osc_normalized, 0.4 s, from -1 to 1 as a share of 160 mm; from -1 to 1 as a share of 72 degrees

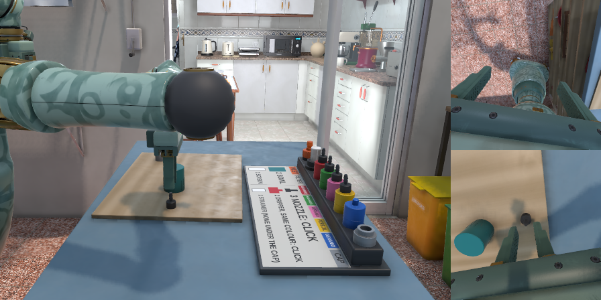R 319 -388 74, 1 0 -100, -95 -32 -1, 26. L 440 130 231, 0 0 -100, 0 -100 0, 110. Base. Camera -382 -745 384, 91 30 -30, 32 -95 1

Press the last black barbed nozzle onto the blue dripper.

[0.000, 0.003, -0.021, -0.005, 0.001, -0.001, 0.52, 0.000, 0.000, 0.000, 0.000, 0.000, 0.000, -1.00, 0.000, 0.000, 0.000]
